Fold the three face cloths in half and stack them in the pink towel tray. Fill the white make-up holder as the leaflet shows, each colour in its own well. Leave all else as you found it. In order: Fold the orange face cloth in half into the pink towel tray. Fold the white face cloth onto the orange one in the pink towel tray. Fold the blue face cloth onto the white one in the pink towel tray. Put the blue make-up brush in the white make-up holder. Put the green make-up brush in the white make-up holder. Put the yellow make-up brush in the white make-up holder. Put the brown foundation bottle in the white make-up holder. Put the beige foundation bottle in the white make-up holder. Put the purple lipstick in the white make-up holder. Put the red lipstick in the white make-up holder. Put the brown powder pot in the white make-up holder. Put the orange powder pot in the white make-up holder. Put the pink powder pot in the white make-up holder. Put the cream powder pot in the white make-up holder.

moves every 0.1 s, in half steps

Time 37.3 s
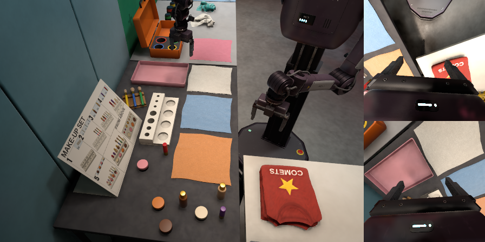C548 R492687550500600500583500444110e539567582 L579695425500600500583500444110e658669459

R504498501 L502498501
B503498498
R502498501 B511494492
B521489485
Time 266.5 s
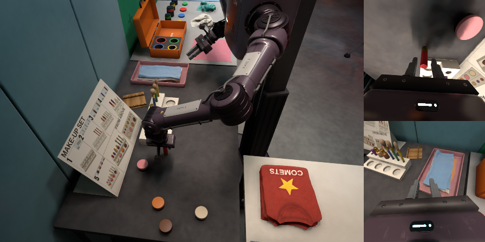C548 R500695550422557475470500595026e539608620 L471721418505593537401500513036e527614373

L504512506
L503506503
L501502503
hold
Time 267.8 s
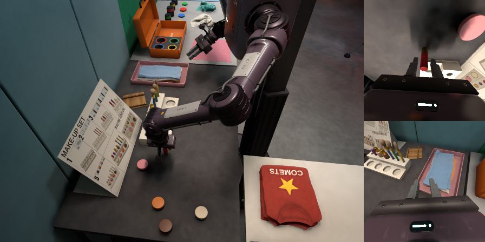C548 R500695550422557475470500595026e539608620 L471724419505593537401500513030e526615373

hold
L503498499500500500497
L503498499
L502498501500500500497
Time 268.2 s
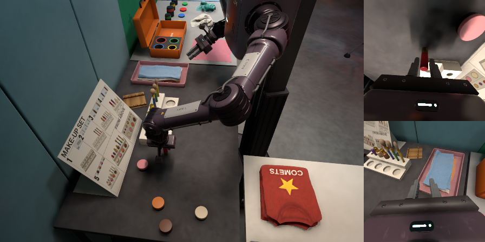C548 R500695550422557475470500595026e539608620 L472724419505593537401500513024e526615373

L502500501
L502500501500500500497
hold
L503498499500500500497
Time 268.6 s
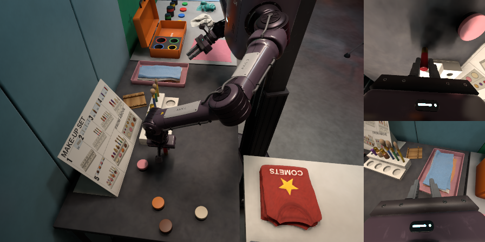C548 R500695550422557475470500595026e539608620 L472724419505593537401500513020e526615374

hold
L500498500500500500497
hold
L502498501
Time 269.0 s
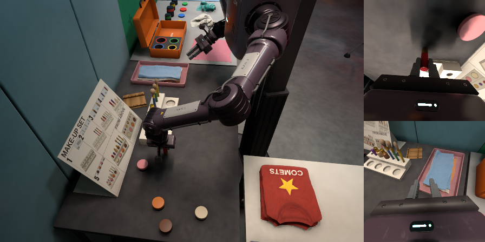C548 R500695550422557475470500595026e539608620 L471724419505593537401500513019e526615374

Le497494501
hold
hold
hold
L503494499
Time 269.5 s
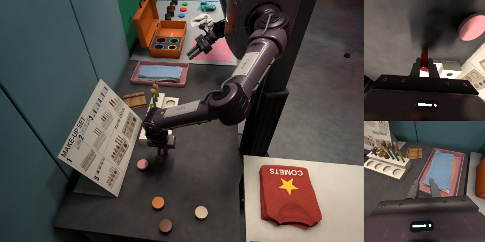C548 R500695550422557475470500595026e539608620 L471724419505593537401500513019e526615374

L503486499
L502476501
L502466501
L500456500
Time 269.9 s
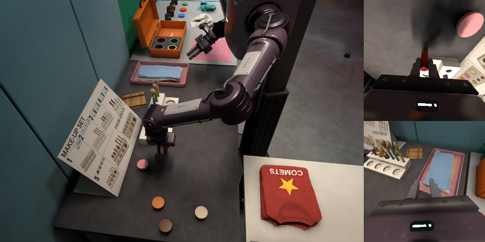C548 R500695550422557475470500595026e539608620 L472719419505593537401500513019e527612372

L497450503
L486452516
L471458528
L455474543
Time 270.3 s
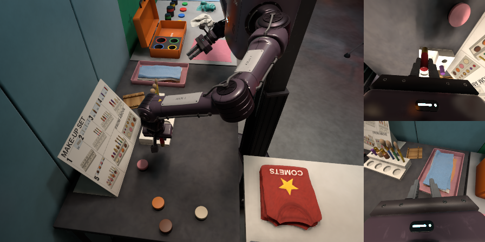C548 R501695550422557475470500595026e539608620 L468709422505593537401500513019e526609372

L444490554
L438496558e437506551
L441498557e442502555
L453504547
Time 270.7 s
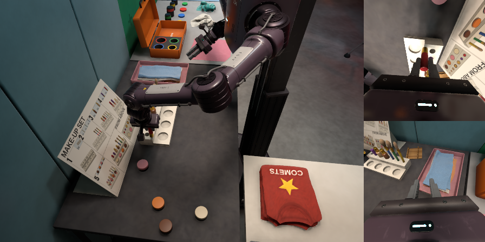C548 R500695550422557475470500595026e539608620 L454707434505593537401501513019e513610383

L467510533
L484514515
L497514503
L503512497
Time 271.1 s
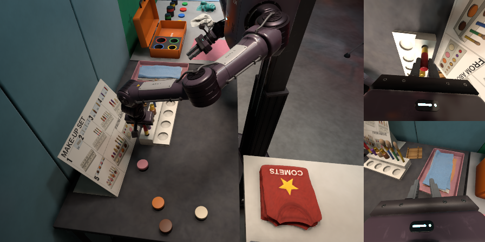C548 R500695551422557475470501595026e539608620 L449710439505593537401501513019e509612389

L503508499
hold
hold
hold
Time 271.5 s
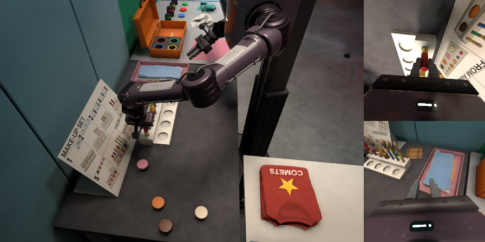C548 R500695551422557475470501595026e539608620 L449712439505593537401500513019e508613389

L501498496
L501500496
L503502497
L503504499
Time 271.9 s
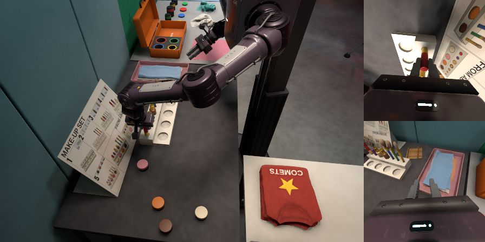C548 R500695551422557475470501595026e539608620 L449712439505593537401500513019e508613389

L503506499
L502508501
L502510501
L503510499
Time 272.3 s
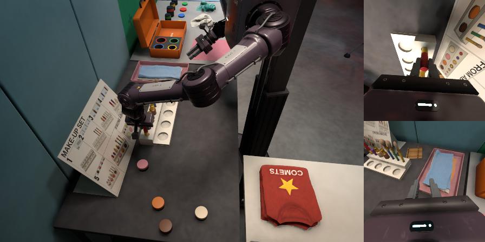C548 R501695551422557475470501595026e539608620 L449712439505593537401500513019e508613390

hold
hold
L503504497499500502500
L503498497
L503496497
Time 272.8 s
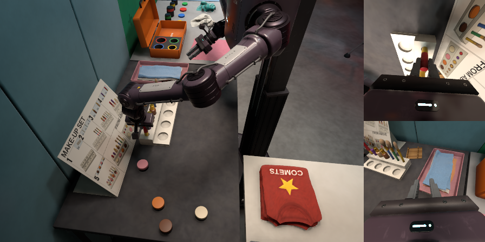C548 R500695551422557475470501595026e539608620 L449712439505593537401500513019e508613389

L504496499
hold
hold
hold
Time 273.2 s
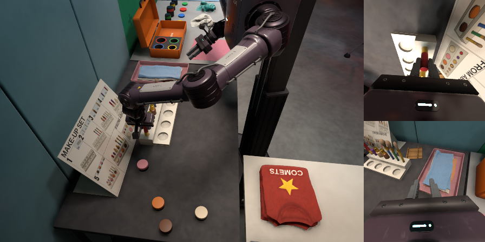C548 R500695551422557475470501595026e539608620 L450712439505593537401500513019e509613389

hold
L502500501
L503500503
hold
L502498501
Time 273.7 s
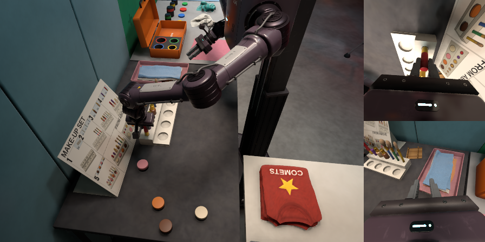C548 R500695551422557475470500595026e539608620 L450712439505593537401500513019e509613389

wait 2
L503500499
L503502499
L503506499
L503506499
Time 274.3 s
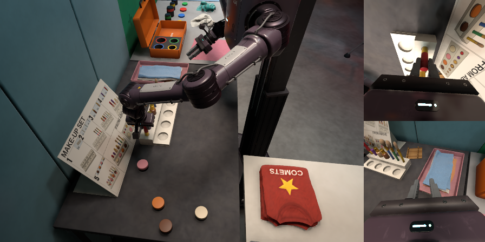C548 R500695551422557475470501595026e539608620 L449713439505593537401500513019e509614389

L503504499
hold
hold
hold
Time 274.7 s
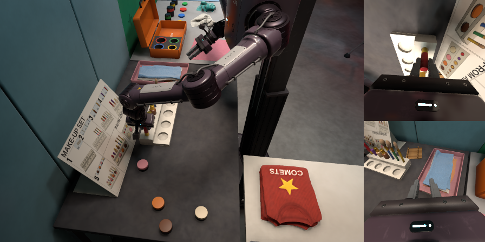C548 R500695551422557475470501595026e539608620 L449714439505593537401500513019e508614389

L503506499
L503512499
L503518499
L503520499
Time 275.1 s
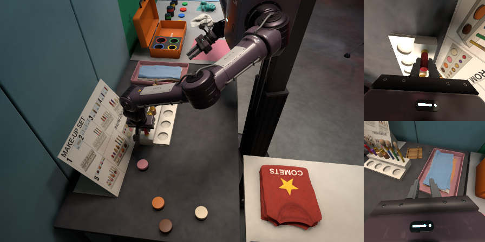C548 R500695551422557475470501595026e539608620 L449717439505593537401500513019e508615390

L503520499
L503518499
L503514499
L503508499
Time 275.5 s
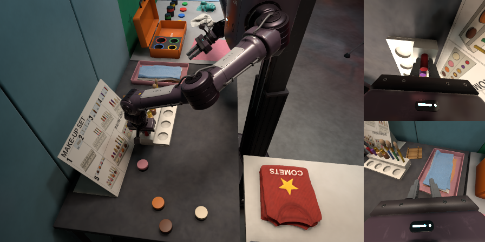C548 R500695551422557475470501595026e539608620 L450721439505593537401500513019e508618392

L503504499
L503502499
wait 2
L503500499500500500517
hold
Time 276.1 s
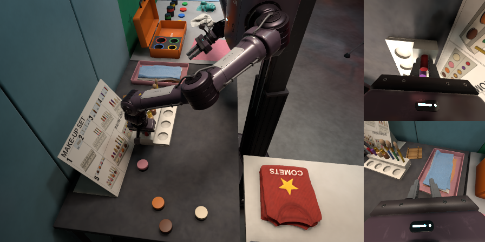C548 R500695551422557475470501595026e539608620 L450722439505593537401500513019e508618392

hold
hold
hold
hold
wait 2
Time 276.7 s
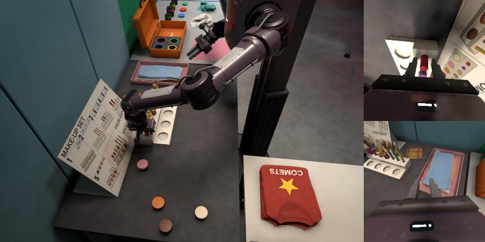C548 R500695551422557475470501595026e539608620 L450722439505593537401500513036e508618392

L501492498
L500486494
L502478490
L500468487
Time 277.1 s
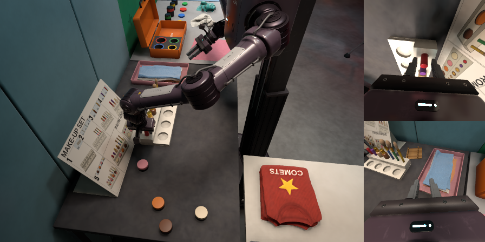C548 R500695551422557475470501595026e539608620 L449718438505593537401500513036e508617391

L500460483
L503458475500498500500
L507464464501488498500
L513476452499478497507
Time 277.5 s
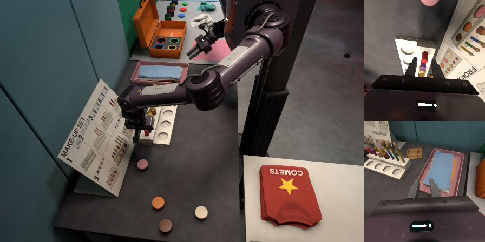C548 R500695551422557475470501595026e539608620 L450710431503593537400501506036e511613386

L517486440497472497500e533486463
L519492435495468496511
L520494433495468496500
L522496434495468496505
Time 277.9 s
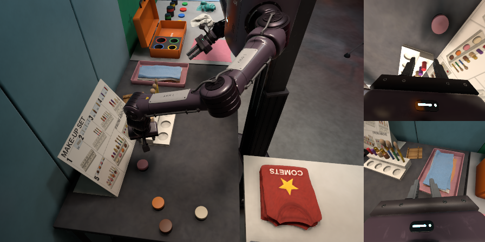C548 R500695550422557475470501595026e539608620 L454708417497594533402503482052e520610377

L522496434495466496500
L520496433495466496504
L520496433497468497500
L520496433497468497508
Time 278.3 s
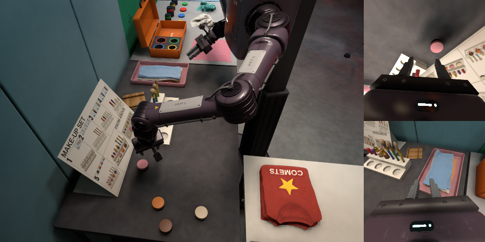C548 R500695550422557475470500595026e539608620 L458708402491595529410505457063e529609370

L522498434495466496500
L522498434495466496500
L520498433495468496500
L521502431495468496500
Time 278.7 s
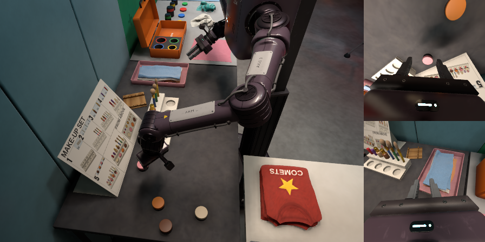C548 R500695550422557475470500595026e539608620 L462708387488597523424505435064e537609366

L523506425495466496500e525492490
L524506422494466498500e525492490
L525508420494468498500e520496492
L526512418495468496500
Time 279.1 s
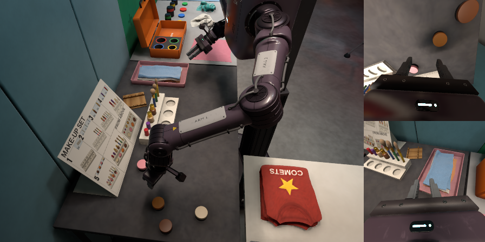C548 R500695550422557475470500595026e539608620 L468710369485598515443504418064e543607364

L526512418495468496500
L525512420495466496500
L525512420495466496500
L525512420494466498500
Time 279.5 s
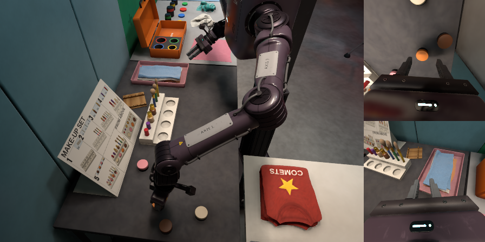C548 R500695550422557475470500595026e539608620 L473713350485599508466503406064e546608363

L526514422494466498500
L524516428495470496500
L515522448497478497500
L506528470498488499500
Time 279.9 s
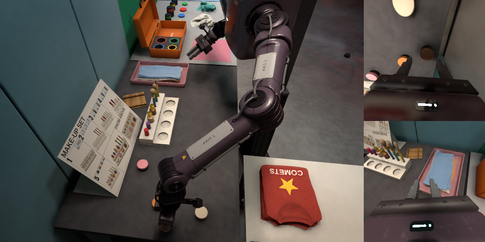C548 R501695550422557475470500595026e539608620 L477718336486599503486501401064e544611364

L502530488
L498528499
L499520502
L499510502
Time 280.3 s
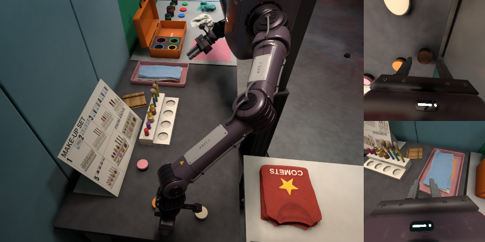C548 R500695550422557475470500595026e539608620 L476724335486599502487501401064e541614366

hold
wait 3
L501498503
L501498504
hold
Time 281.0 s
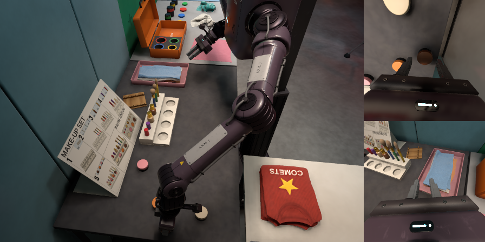C548 R500695550422557475470500595026e539608620 L476724336486599502487500401064e541615367

hold
hold
L501500503
L499504502
L499512502
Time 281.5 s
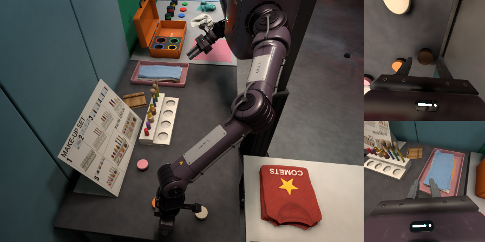C548 R500695550422557475470500595026e539608620 L476725336486599502487501401064e540615367

L497518501
L497520501497498501500
L497520501
L499518502500500500500
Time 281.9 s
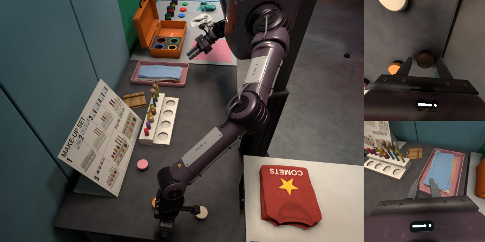C548 R500695550422557475470500595026e539608620 L475730336486599501488500401064e538618369

L497512501
L499508502
L502504501
hold
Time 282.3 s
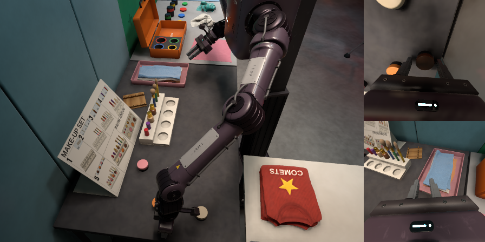C548 R500695550422557475470500595026e539608620 L474732336486599502487500401064e536620370

hold
L502498501500500500496
hold
L501498503
hold
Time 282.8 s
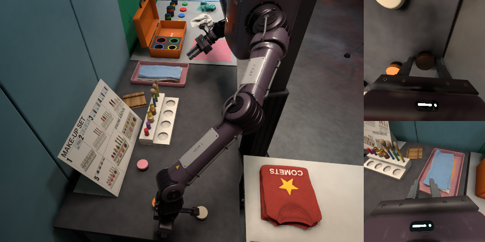C548 R500695550422557475470500595026e539608620 L474732336486599502487500401060e535620370

L504498501500500500496
hold
L502498501500500500496
hold
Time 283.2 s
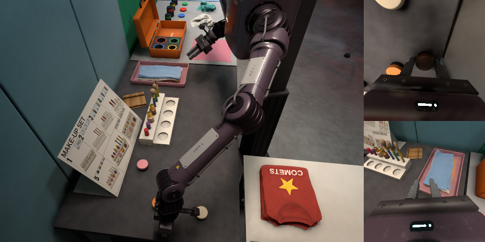C548 R500695550422557475470500595026e539608620 L474732336486599502487500401052e535621371

L501496503500500500496
hold
L501498503499500502496
hold
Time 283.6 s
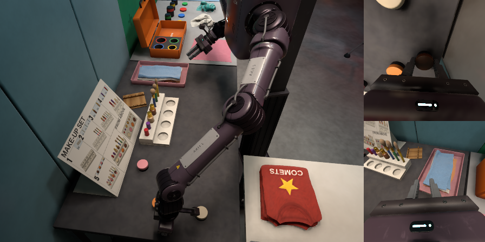C548 R500695550422557475470500595026e539608620 L474732336486599502487500401047e536620370

hold
hold
L502492501500500500496
L502484501
L502470501
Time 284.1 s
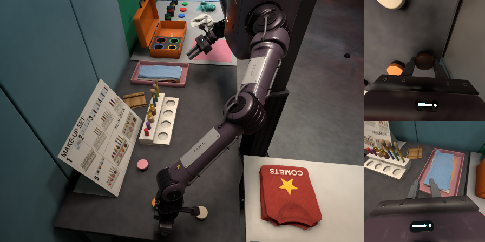C548 R500695550422557475470500595026e539608620 L474731336486599502487500401046e536619370

L503458503e512470483
L502448511
L504446525
L507460551
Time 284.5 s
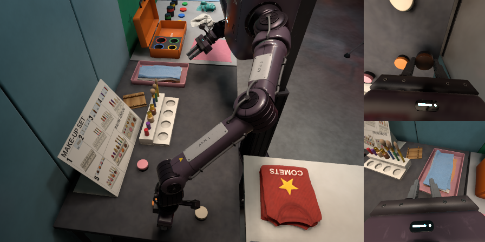C548 R500695550422557475470500595026e539608620 L475720338486599502487500401046e542612365

L508476577
L509486593
L510492595
L510494595
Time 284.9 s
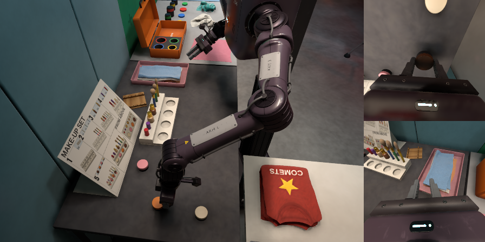C548 R500695550422557475470500595026e539608620 L476717357486599501487500401046e550609363

L510494595
L510494595
L511496593e489498502
L509494593
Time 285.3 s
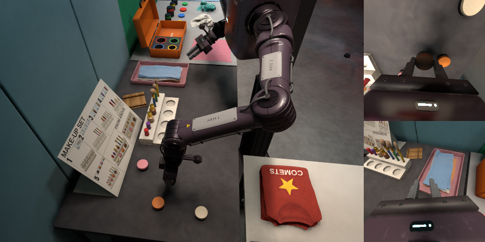C548 R500695550422557475470500595026e539608620 L478716378486599502487500401046e550609362

L509492593
L513496594501500498500
L508496594
L508496594
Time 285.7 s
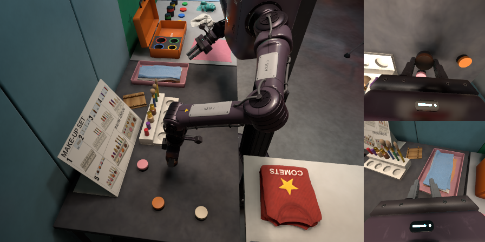C548 R500695550422557475470500595026e539608620 L480715399486599502487500401046e546611364

L509496593
L509498593
L506498594e448520526
L504500593e442520532
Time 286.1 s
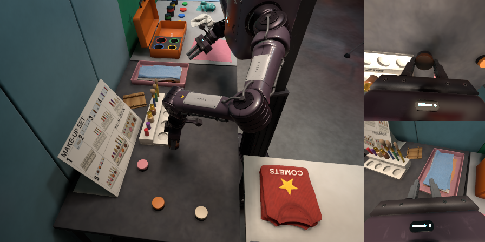C548 R500695550422557475470500595026e539608620 L481715420486599502487500401046e537616368

L503502592e442524536
L504504593e442528543
L504502593e442530549
L504502593e442528555
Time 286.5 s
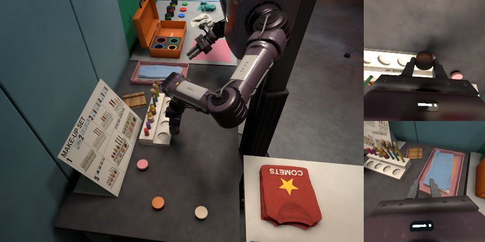C548 R500695550422557475470500595026e539608620 L482716441486599502487500401046e524621377

L503502592
L505502591
L505502591
L503502592
